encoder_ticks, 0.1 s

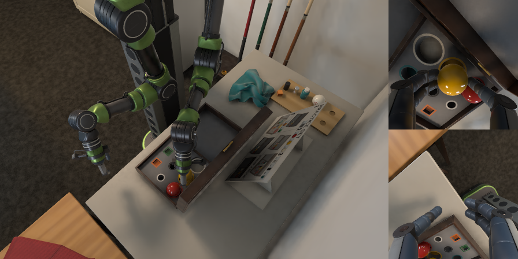R joints 95 -17 129 36 -92 123, 122 -513 132, 0 0 -100, -87 50 0, 42, tips 0 -30 145, 12 29 146, -12 29 146. L joints -63 25 69 -9 -55 -167, 368 -319 77, 1 0 -100, 61 -79 1, 50, tips 0 34 145, 12 -34 146, -12 -33 146. Torso joints 690. Base. Camera 683 -572 1120, -35 36 -86, 74 67 -3
3125,1849,3520,2454,1005,3444,42,0,-30,145,12,29,146,-12,29,146,1328,2336,2838,1948,1421,153,50,0,34,145,12,-34,146,-12,-33,146,690,0,0,2048

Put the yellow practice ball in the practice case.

3125,1849,3520,2454,1005,3444,42,0,-30,145,12,29,147,-12,29,147,1328,2334,2835,1947,1425,154,35,0,21,143,12,-23,144,-12,-24,145,691,0,0,2048
